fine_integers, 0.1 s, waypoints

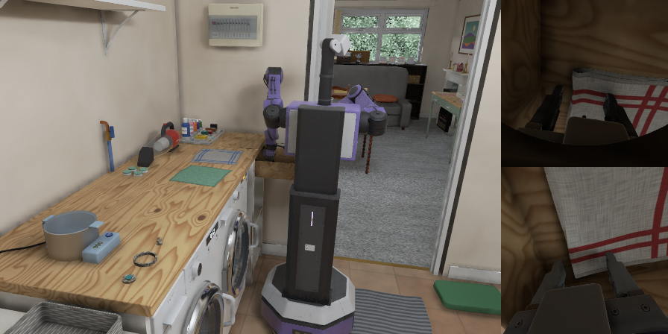R 321 67 763, 0 0 -100, 100 5 0, 66. L 311 302 765, 0 0 -100, 100 5 0, 66. Base. Camera -1744 -109 1509, 91 24 -33, 26 -97 1
32086,6704,76299,21670,22739,-46,6567,31115,30202,76529,21688,22711,12,6555,0,0,0

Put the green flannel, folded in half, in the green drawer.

32086,6704,77299,21678,22730,-50,5968,31115,30202,77529,21700,22705,22,5955,58,0,11
